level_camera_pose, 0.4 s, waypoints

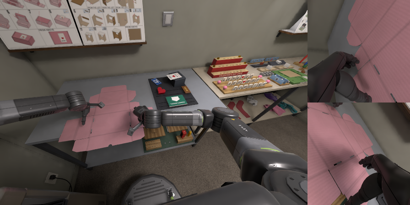R -75 529 352, 1 98 21, -62 -16 77, 96, tips 15 -12 123, 21 106 124, 4 106 125, -13 107 122, -28 104 102. L -416 526 369, -32 92 -23, 28 -14 -95, 90, tips 15 6 124, 21 -99 126, 4 -99 125, -12 -100 122, -28 -100 105. Base. Head -12 44. Camera 1380, 1 73 68, 100 -1 0
R481632338501598521438484577096t500500500i500500500m500500500r500500500l500500500 L396631342468592477528486405090t500500500i500500500m500500500r500500500l500500500 B500500500 E500500

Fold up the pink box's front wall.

R470634304475588540446453570096 L409631344473596489481484403090
